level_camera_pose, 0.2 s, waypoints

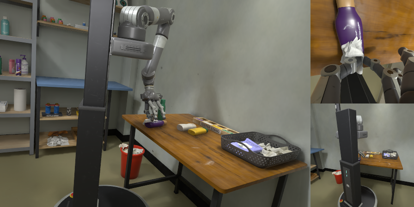R 21 344 1284, 20 93 -30, 52 -36 -78, 0, tips 0 -13 175, 30 95 176, 0 9 178, -30 95 176. Base. Camera 1162, 3 19 98, 99 -13 0
R505586571520593470552464422000t500500500i500500500m500500500r500500500 B500500500

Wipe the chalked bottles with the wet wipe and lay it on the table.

R511587574520593470552463423000t500518492i500501500m500471484r500501500
